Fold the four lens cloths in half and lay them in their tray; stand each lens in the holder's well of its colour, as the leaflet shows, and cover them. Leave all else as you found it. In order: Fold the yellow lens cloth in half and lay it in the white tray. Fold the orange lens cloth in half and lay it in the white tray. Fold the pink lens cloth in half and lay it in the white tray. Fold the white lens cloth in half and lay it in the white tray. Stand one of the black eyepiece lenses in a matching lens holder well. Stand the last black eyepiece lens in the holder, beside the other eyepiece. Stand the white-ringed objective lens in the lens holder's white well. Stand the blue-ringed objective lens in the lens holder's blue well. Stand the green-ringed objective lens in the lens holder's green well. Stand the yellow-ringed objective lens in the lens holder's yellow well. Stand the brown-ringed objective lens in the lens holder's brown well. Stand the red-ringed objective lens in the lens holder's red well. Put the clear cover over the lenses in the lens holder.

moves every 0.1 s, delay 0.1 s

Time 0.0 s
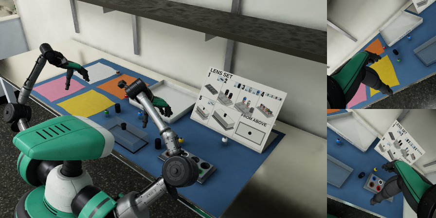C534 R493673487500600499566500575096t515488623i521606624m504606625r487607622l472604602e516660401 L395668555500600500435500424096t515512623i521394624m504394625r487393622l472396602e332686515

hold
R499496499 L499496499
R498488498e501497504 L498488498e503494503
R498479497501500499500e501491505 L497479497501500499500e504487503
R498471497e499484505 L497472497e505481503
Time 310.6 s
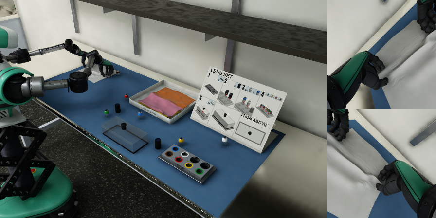C534 R397725692499600504551497586015t515531624i521562626m504562626r488562622l472564609e386682584 L362724724506600503423507437025t515477624i521438625m504435625r488439622l472437610e256694699

L501502502500500500500t501491498i500503499m500502499r500502500l501502500
L502502503499500501500m500502500r500502500
L502501503t500493499i500503500m500502500r500502500l500502500
L502500502499500501500
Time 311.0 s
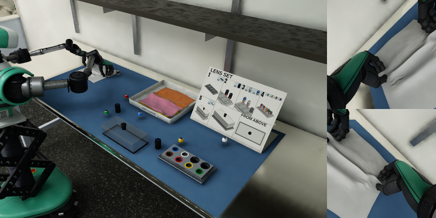C534 R397726692499600504551497586016t515531624i521562626m504562626r488562622l472564609e386682584 L362724725505600502423505437016t516470623i521441624m504437625r488441622l473439610e257693699

L502500502499500501500t500496500m500502500r500502500l500502500
Rt500503499i500498499m500498499r500495500l500495500 L502500502499500501500t500496500i500503500m500502500r500502500l500502500
R501500501t500507498i500496499m500497499r500493500l500493500 L502500502m500503500r500503500l500503500
Rt501509498i500495499m500497499 L502499502t500497500i500503500r500503500l500503500
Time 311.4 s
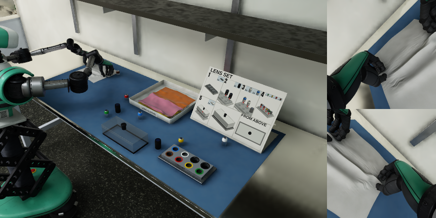C534 R397726692499600504551497586011t515534624i521560625m504560625r487558622l472560609e386682584 L363724726504600501423504437008t516465623i521444624m504440625r488444622l472442610e258693698

R501500502l501497500 Lt500497500i500503500m500503500r500503500l500503500
Rt500497502i500500501r500498500l501498500 L501499502t500496499r500503500l500503500
Rt499499502i500498501m500496501r500495500l500495500 Li500503499m500503500r500503500
R501499500t499500501i500497500l500495500 L501500501t500496499i499503499l501503500
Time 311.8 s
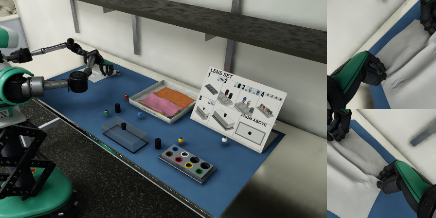C534 R398726693499600504551497586006t516537624i521558626m504558625r487554622l472556609e385682584 L364724726504600501423504437003t516463623i521446625m504443625r487448622l472445610e259693698

Rt499504500i500495500m500495500r500495500l500495500 Lm500502500r500502500
Rt500505500i500495500m500494500r500495500l500495500 L500500500i500503499
Rt500505500i500495500m500494500 Lt500496499
R500499500t500506500i500493499m500494499 L500500500i500503499m500501499r500501500
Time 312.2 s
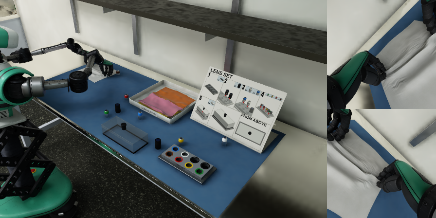C534 R398725693499600504551497586000t515538625i521554626m504552627r487548622l472549609e385682584 L364724726504600501423504437001t516462623i521447624m504445625r487449622l473448610e259692698

Rt500504499m500496499
Rt500510497m500496498 Lm500501500l500501500
Rt501515495i499492497m501494497
hold
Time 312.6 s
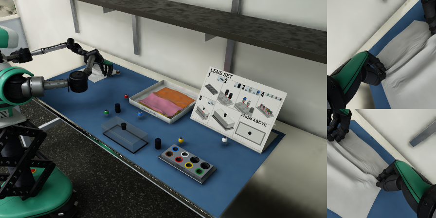C534 R398725692499600504551497586000t515537626i522552626m504551627r487547622l472549609e385682584 L364724726504600501423504437001t516462623i521447624m504446625r487450622l473448610e259692698

L500500500i500504499
hold
Lt500496499m500501500
Lr500501500
L500501500
Lt500495499l500501500
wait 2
Li499505499m500502500r500501500
L500500501
R500499500 L500499501l500501500
